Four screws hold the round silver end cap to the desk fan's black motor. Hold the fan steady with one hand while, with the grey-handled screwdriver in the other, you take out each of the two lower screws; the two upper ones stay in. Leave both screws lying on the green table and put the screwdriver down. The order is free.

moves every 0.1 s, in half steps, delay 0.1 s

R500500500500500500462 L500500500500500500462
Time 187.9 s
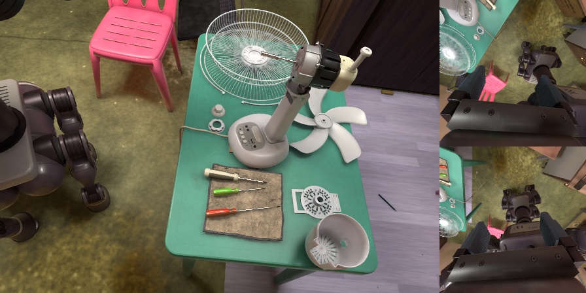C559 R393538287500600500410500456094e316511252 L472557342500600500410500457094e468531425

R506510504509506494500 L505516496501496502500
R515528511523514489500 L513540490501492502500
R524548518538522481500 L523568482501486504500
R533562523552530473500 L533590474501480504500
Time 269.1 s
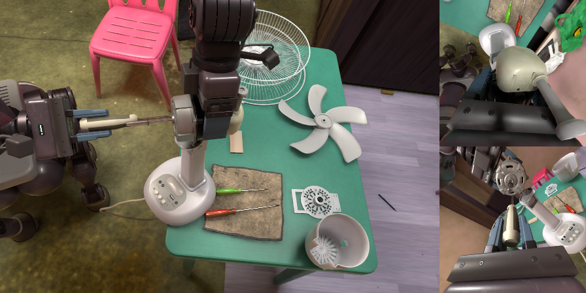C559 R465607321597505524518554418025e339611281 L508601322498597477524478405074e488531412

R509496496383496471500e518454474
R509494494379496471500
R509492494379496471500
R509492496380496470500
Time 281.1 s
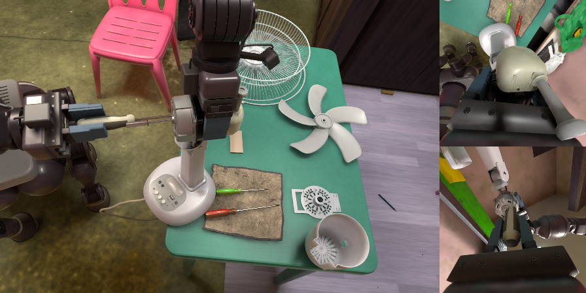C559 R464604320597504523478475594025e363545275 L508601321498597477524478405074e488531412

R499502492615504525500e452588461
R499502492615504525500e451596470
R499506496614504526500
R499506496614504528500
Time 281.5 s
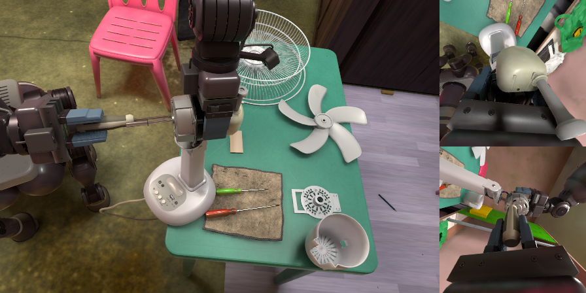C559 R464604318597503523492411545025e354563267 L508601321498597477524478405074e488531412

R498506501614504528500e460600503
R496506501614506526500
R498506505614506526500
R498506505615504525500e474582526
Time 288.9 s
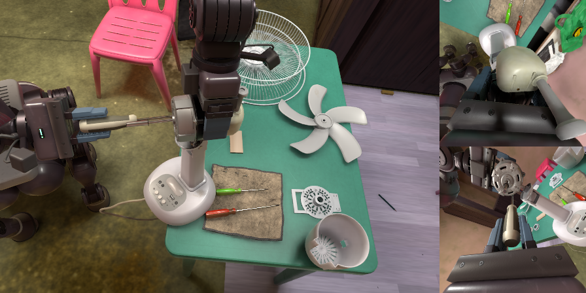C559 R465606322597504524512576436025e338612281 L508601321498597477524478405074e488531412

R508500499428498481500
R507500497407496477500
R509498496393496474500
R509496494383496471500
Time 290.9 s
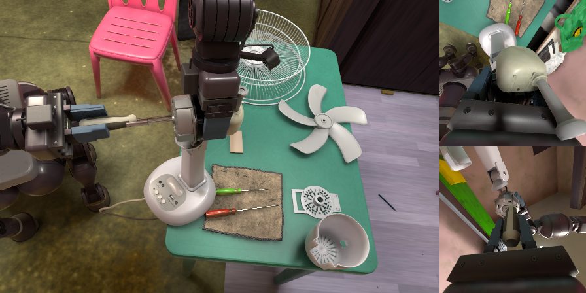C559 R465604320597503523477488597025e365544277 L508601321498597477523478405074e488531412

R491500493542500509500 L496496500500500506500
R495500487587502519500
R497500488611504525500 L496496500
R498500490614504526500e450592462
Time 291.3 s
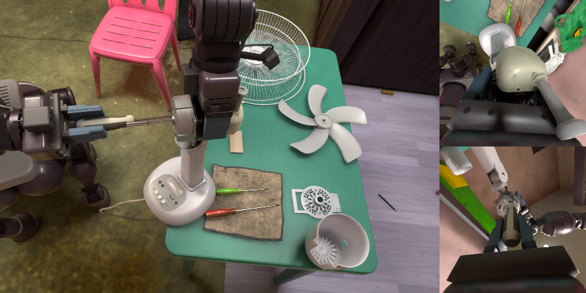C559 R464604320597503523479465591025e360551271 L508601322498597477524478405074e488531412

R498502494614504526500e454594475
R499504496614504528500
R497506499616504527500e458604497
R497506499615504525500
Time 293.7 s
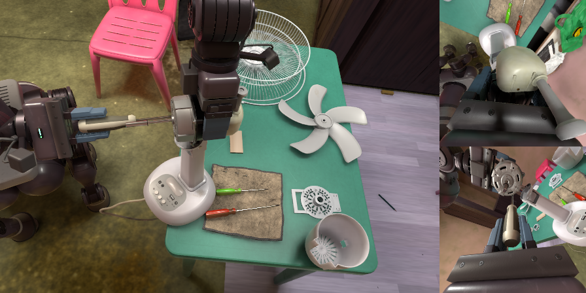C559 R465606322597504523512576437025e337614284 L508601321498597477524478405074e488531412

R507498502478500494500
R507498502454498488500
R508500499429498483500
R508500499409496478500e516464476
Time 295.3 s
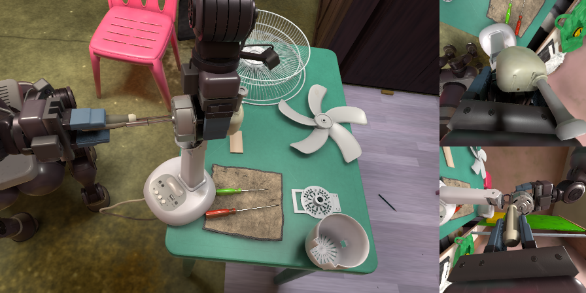C559 R465605319597504523496406533025e350574266 L508601321498597477524478405074e488531412

R507492506379496471500e554396532
R507492508381496472500e553404541
R506496510395498473500e551422547
R506498509411498477500e542438546
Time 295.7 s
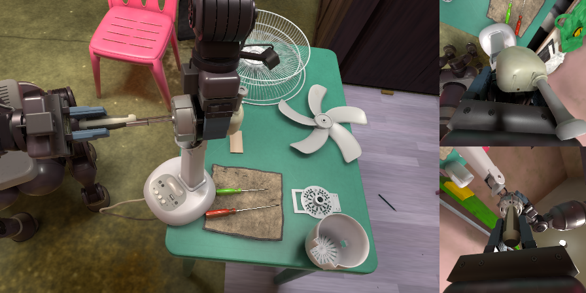C559 R465604320597504523480464591025e359553271 L508601322498597477523478405074e488531412

R499498503447498485500 L493496498500498506500
R492498497486498497500 L495496498
R491498493542502509500
R493500488587504519500e461560455
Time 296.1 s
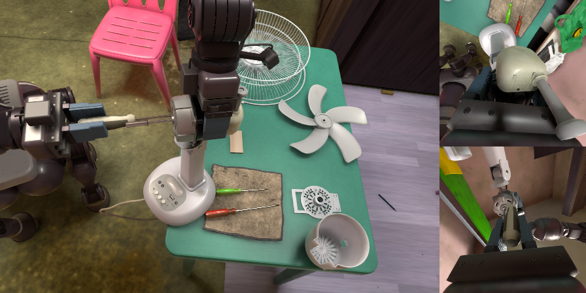C559 R464604321597503523477492597025e364544276 L508601321498597477524478405074e488531412

R497500488611504525500e454580454
R499502492614502526500e453590463
R500502494615504525500e453598474
R499504496615504525500
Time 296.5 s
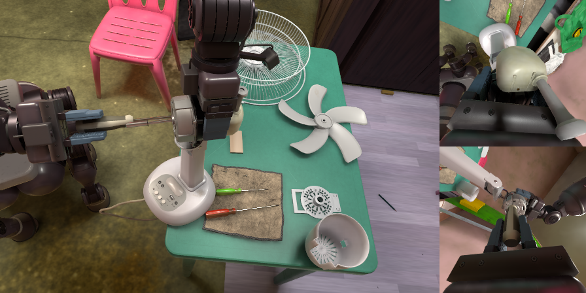C559 R464604319597503523488423562025e355559267 L508601321498597477524478405074e488531412

R497506499615504525500e457604495
R497506499614504526500
R498506501614504526500
R499506503615504525500
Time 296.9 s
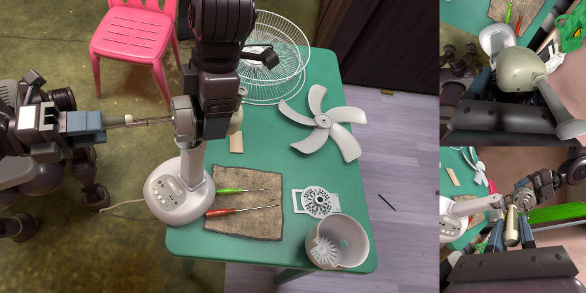C559 R464605318597504522507401485025e346580266 L508601321498597477524478405074e488531412

R498506505615504525500e476578527
R498504507614504526500
R498504507614504526500
R498504507614504526500
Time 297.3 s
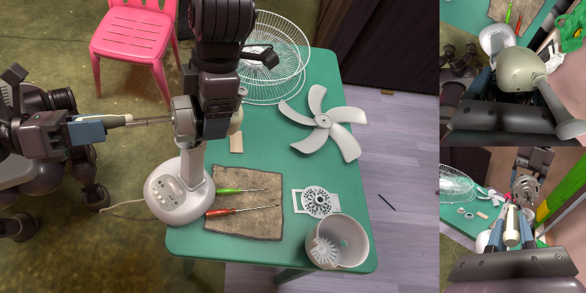C559 R464606319597504523521448417025e341597271 L508601321498597477524478405074e488531412

R497502508614504526500
R497500508614504526500
R497498508614504526500
R498496507608504524500
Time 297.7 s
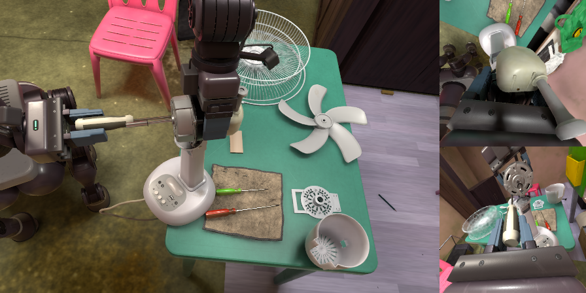C559 R463607320597504523521530407025e338608277 L508601321498597477524478405074e488531412

R498496505583504519500e495526521
R499498503555502513500
R498498501526500505500
hold
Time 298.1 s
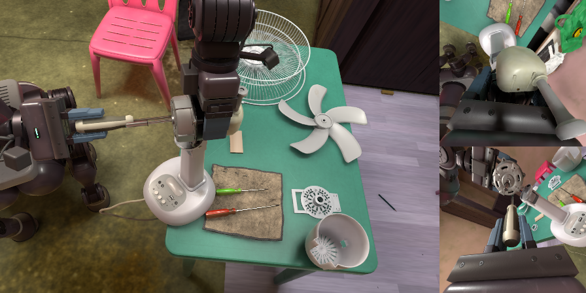C559 R463606321597504523512576436025e337613282 L508601321498597477524478405074e488531412

R500498500500500500500
R500498500
hold
hold
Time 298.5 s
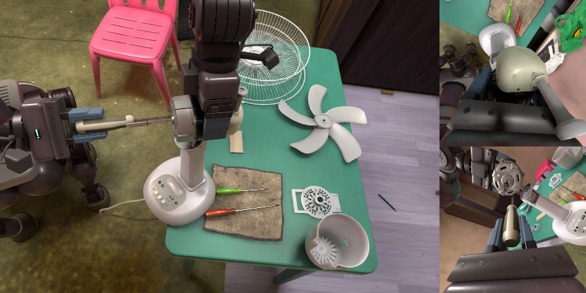C559 R463606321597504523512576437025e337614282 L508601321498597477524478405074e488531412

R504498500
R509498501 L496496500
R510498503 L494496500
R510498503496500500500 L491496499
R510498503479500495500 L488496498
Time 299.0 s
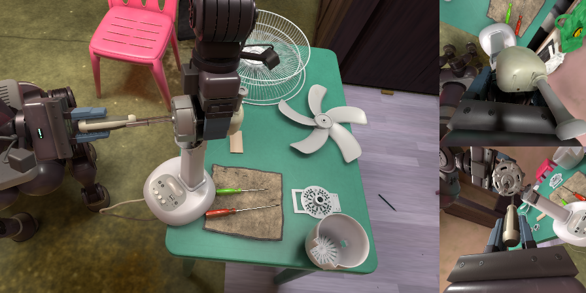C559 R465606322597504524513576437025e338613282 L508601321498597477524478405074e488531412

R509500501455498490500 L488496496500498506500
R508502499429498483500
R509500496409498476500
R509500496393496474500
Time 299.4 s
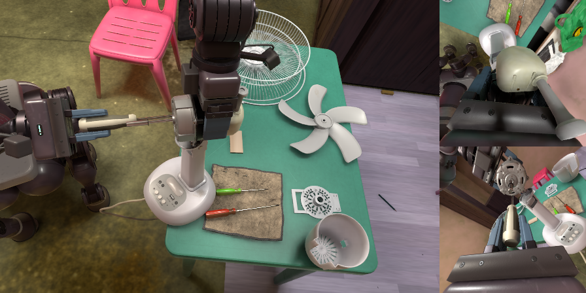C559 R465606321597504524518554418025e339610280 L508601321498597477523478405074e488531412

R510496494384496473500 L488496498
R510494494379496471500e521446472
R510494494379496471500
R509492494378496469500
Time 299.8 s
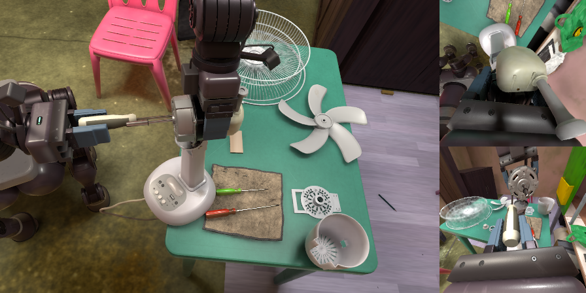C559 R465607320597505524524475406025e341602274 L508601321498597477523478405074e488531412

R509490494378496469500
R509488496378498469500e530422479
R509488496380496468500e536410483
R508488499380496468500e539406491
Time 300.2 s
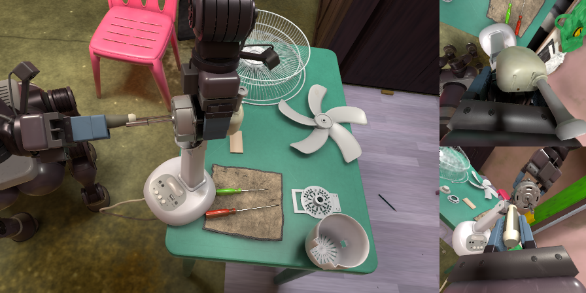C559 R465606319597505524514409460025e345588268 L508601321498597477523478405074e488531412

R508486499380496468500e545400499
R507488502380498468500e549396509
R508488503380496468500e551398521
R507490506379496466500e552402533
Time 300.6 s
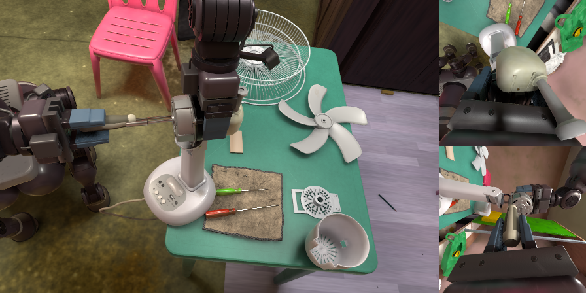C559 R465605319597505524494410543025e353566266 L508601321498597477523478405074e488531412

R507492508380496470500e552406544
R508494510392496472500e550422549
R506496510411496477500e540440547
R500498504447498487500 L492496497
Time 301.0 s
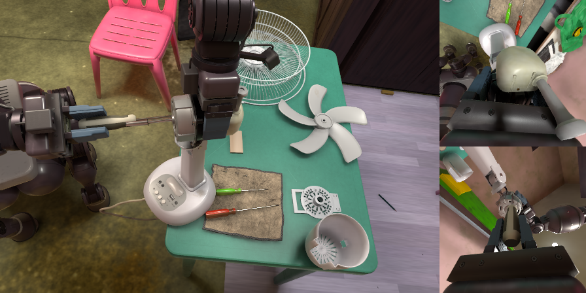C559 R465604320597504523479473594025e362547274 L508601322498597477523478405074e488531412

R490498497486500497500 L495496498500498506500
R491500493542500509500
R495498487587502519500e460560453 L497496499
R499500487611504525500e454580454
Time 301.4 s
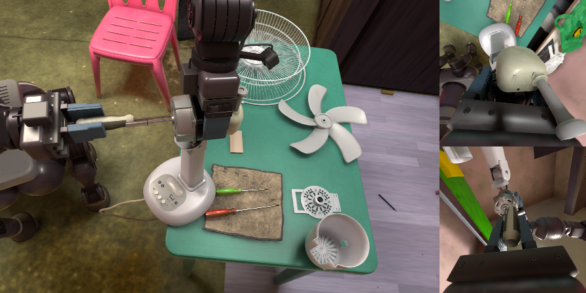C559 R464604320597504523477484596025e363545274 L508601322498597477524478405074e488531412

R499500492614504526500e454588460 L496496500500500504500
R498504494614504526500e454598471
R498506494614504526500
R499504498615504525500
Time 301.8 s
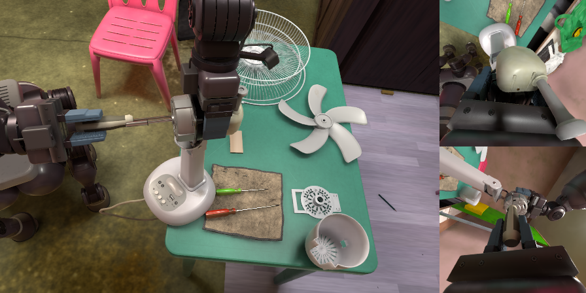C559 R464604318597503523490416554025e353563266 L508601322498597477524478405074e488531412

R498506501616504527500e461600505
R498506501614506528500
R499506503614506526500
R498508505614504526500
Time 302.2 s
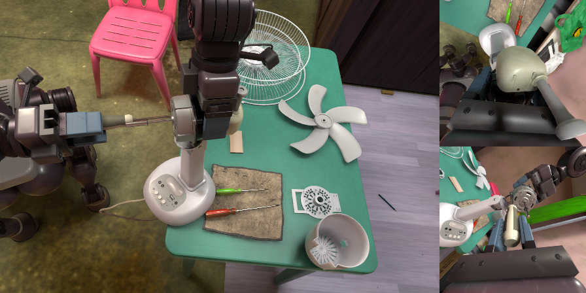C559 R464605318597504523510404474025e345583266 L508601321498597477524478405074e488531412

R498506505615504525500e478572526
R498502507614504526500
R497502508614504526500
R497502508614504526500
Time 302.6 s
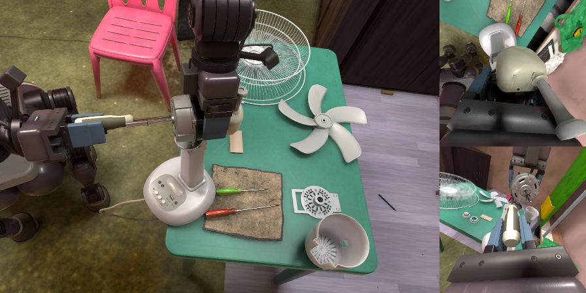C559 R464606319597504523523457412025e340599272 L508601321498597477524478405074e488531412

R497500508614506526500
R499498509614504526500
R498496507609504525500
R498496505583504519500
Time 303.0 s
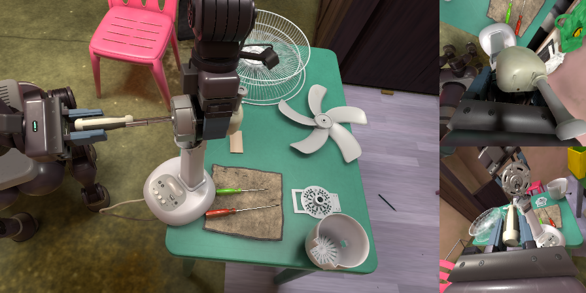C559 R464606320597504523520540410025e338609278 L508601322498597477524478405074e488531412

R497498503552502512500
R498498501526500505500e499502503
L497496499
hold
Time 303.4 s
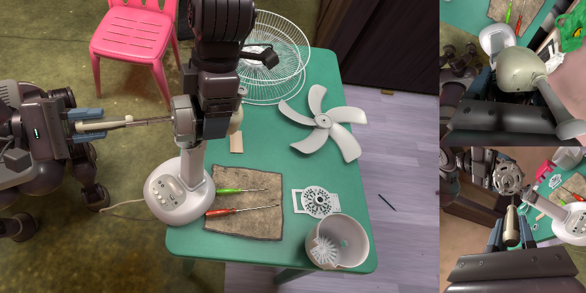C559 R463606321597504524513576436025e337613282 L508601322498597477524478405074e488531412

hold
R505500502500500500500
R508500503 L496496500
R510498504 L493496498500500506500
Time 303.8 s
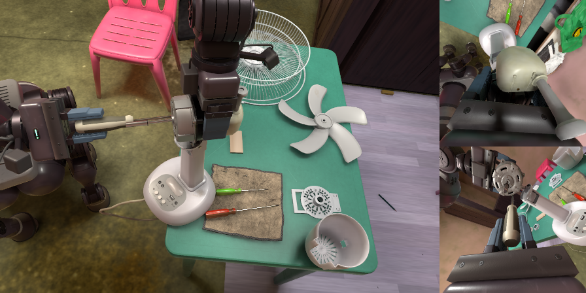C559 R464606321597504524512576437025e337613282 L508601321498597477524478405074e488531412

R510498503496500500500 L490496497
R507498502478500494500 L488496498500498506500
R507500502454498488500 L488496498
R508500499429498483500
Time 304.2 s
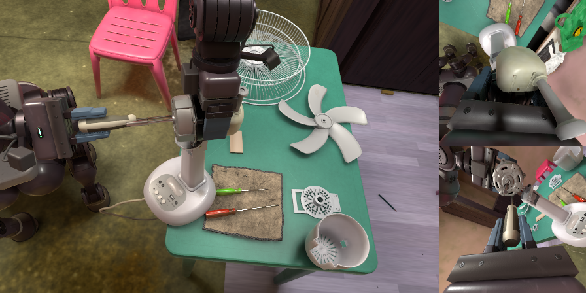C559 R464606321597504524514572432025e338612282 L508601321498597477523478405074e488531412

R510498498408496479500
R509498496393496474500
R509498494383496471500e519454473
R509496494379496471500e519450473
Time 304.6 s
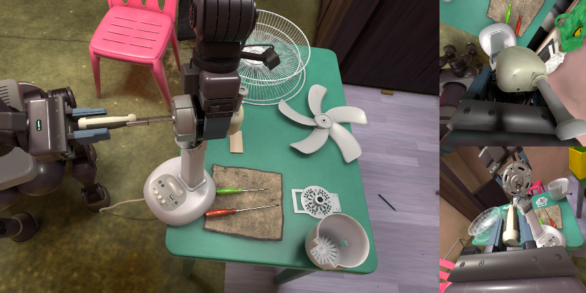C559 R465607321597504524522519404025e339606277 L508601322498597477523478405074e488531412

R509492494379496471500e522444474
R509490496379496471500e523440478
R509490496378496469500e528432478
R509490496378496469500
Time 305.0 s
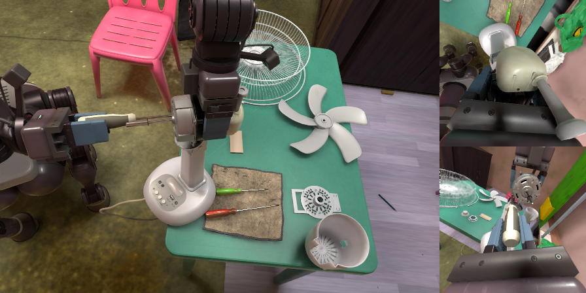C559 R465606320597505523521436426025e342595271 L508601321498597477523478405074e488531412

R507488497380496468500
R507488497380496468500e539404491
R508488499380496468500
R507488502378496469500
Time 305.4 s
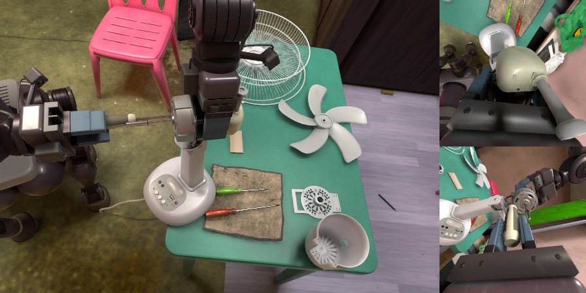C559 R465605319597504523504400501025e348577266 L508601321498597477524478405074e488531412

R508488503378496469500e553396524
R507490506380496468500e555398536
R507492508382496469500e554406545
R508494510394496471500e550426549
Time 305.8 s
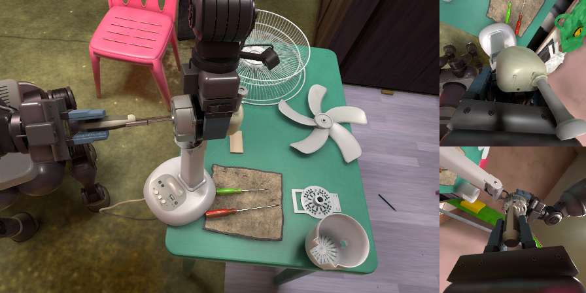C559 R465604319597504524484437576025e358555270 L508601321498597477524478405074e488531412

R506496509411496477500e540442547
R499496503445498485500 L492496497500498506500
R491498499485498495500 L495496498
R491498493542500509500 L497496499500500504500
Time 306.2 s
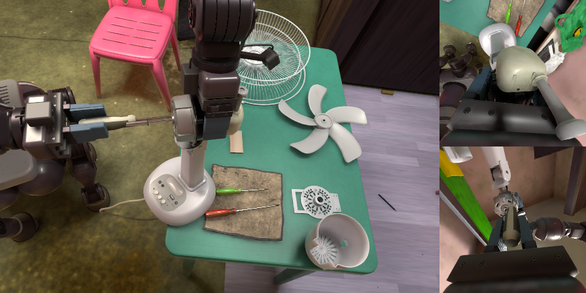C559 R464604321597504523477495597025e365542277 L508601321498597477524478405074e488531412

R495500487588504521500e460560453 L497496499
R497500488611504525500e453578452
R499500492615504525500e452588461
R498504494615504525500e453596469
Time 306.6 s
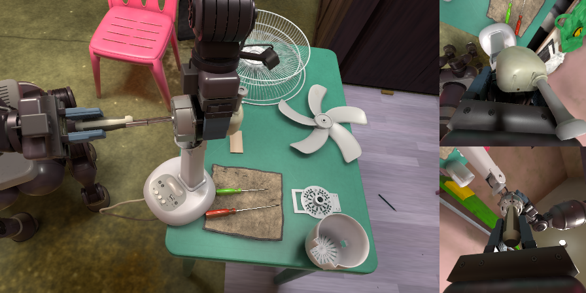C559 R464604319597504523482446582025e358552270 L508601321498597477524478405074e488531412

R499504496614504526500
R499506498614504526500
R500504500614504528500
R499504503616504527500e465594510
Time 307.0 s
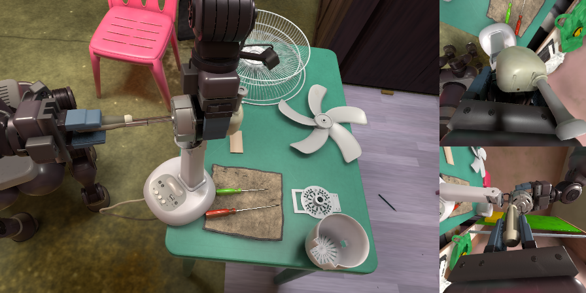C559 R464605318597503523500401516025e349573265 L508601321498597477524478405074e488531412

R497504503615506525500
R498506505614506526500
R498506505614504526500
R498502507614504526500
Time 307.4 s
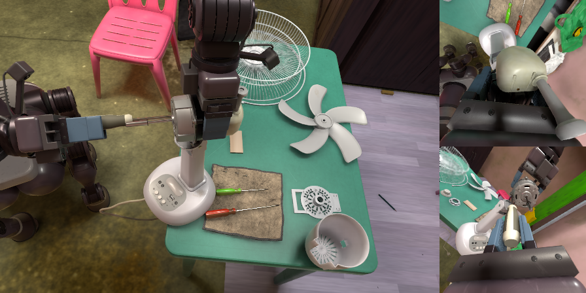C559 R464606319597504523518424438025e342592268 L508601321498597477524478405074e488531412

R497502508614504526500e485552527
R497500508614504526500
R498500507614504526500
R498500507614504526500
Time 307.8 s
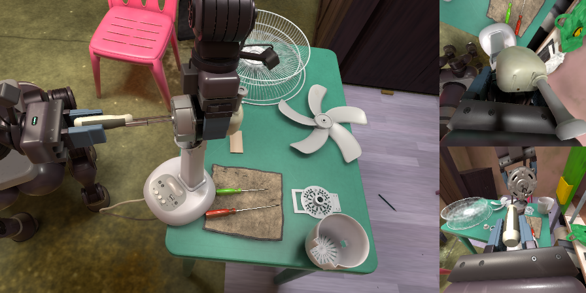C559 R463606320597504523523498403025e339604274 L508601321498597477524478405074e488531412

R498498505608504524500
R498498505583504519500
R497498503553502513500
R498498501526500507500
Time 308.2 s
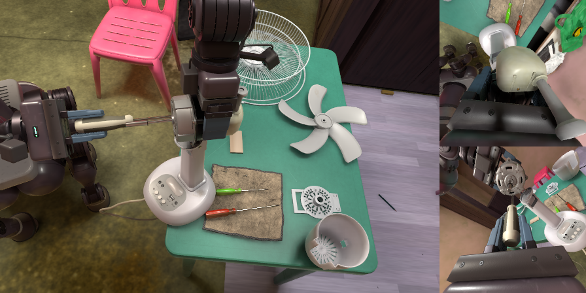C559 R463606321597504524515568428025e337612281 L508601321498597477524478405074e488531412

hold
hold
hold
R505500502
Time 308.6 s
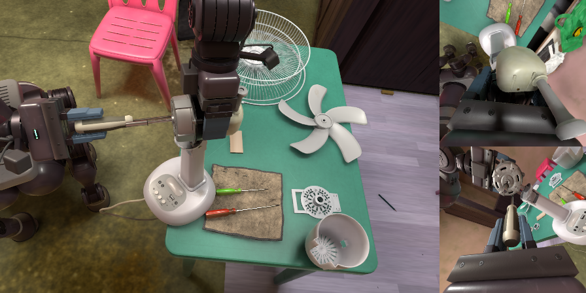C559 R463606321597504524512577437025e337613281 L508601321498597477524478405074e488531412

R508500503 L496496500
R510498504 L493496498500498506500
R508498503497502499500
R508498503478500494500e511488496 L490496497
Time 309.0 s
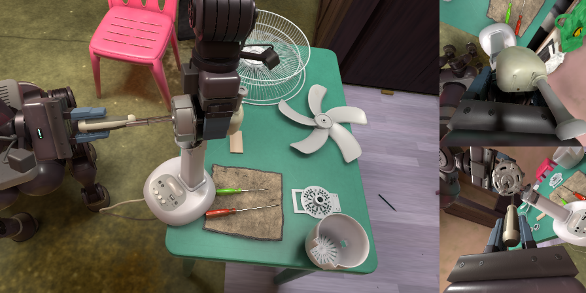C559 R464606322597504524512576437025e338613282 L508601322498597477524478405074e488531412

R507500502454498488500
R508500499429496483500
R509500496409496478500
R509498496391496475500
